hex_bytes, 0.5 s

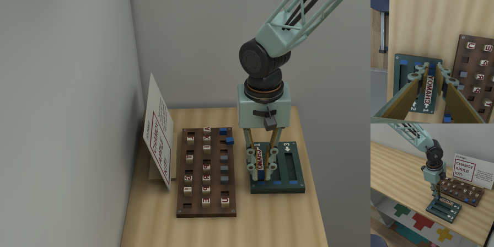R 141 905 988, 0 100 -1, -100 0 4, 19. Base. Camera 1850, -4 60 80, 100 6 0

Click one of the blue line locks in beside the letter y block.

7F57F989A800800800EFD800800800
